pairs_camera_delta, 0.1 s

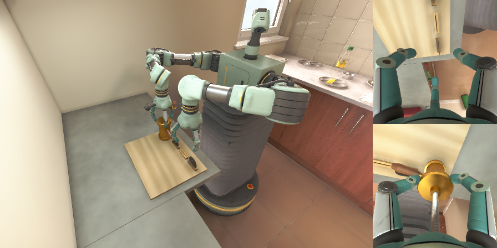R -116 -19 909, -2 79 61, -27 -59 76, 68, tips 0 -41 146, 37 21 146, -37 21 146. L 12 68 725, -2 79 62, 58 -49 65, 84, tips 0 50 146, 43 -25 146, -44 -24 146. Base. Camera 668, 2 -79 -61

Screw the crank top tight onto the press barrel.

R: position x=+0 y=+5 z=+4 rotation rx=-0.1 ry=+29.9 rz=+22.7 grip=-15 thumb thumb_x=+0 thumb_y=+33 thumb_z=-13 index index_x=-43 index_y=-23 index_z=-22 middle middle_x=+43 middle_y=-25 middle_z=-22 | L: position x=+0 y=+0 z=+0 grip=+1 thumb thumb_x=+0 thumb_y=+0 thumb_z=+0 index index_x=+0 index_y=+0 index_z=+0 middle middle_x=+0 middle_y=+0 middle_z=+0 | base forward=+0 left=+0 turn_left=+0.0
